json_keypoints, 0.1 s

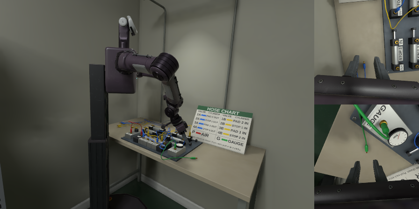R 440 -237 970, 47 -4 -88, 8 100 0, 30. L 474 341 1068, 14 -22 -97, -85 -53 0, 34. Base. Camera 113 -1111 1339, 15 97 -16, 99 -15 4
{"right": {"points": [382.8, -232.5, 1075.7, 437.7, -261.7, 970.1, 441.4, -212.2, 970.0]}, "left": {"points": [457.8, 367.3, 1184.0, 451.3, 326.8, 1068.0, 497.3, 355.6, 1068.1]}, "base": [0.0, 0.0, 0.000]}

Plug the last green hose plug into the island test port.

{"right": {"points": [388.0, -232.2, 1070.8, 441.9, -261.2, 964.6, 445.7, -211.7, 964.7]}, "base": [0.1, -0.1, 0.000]}
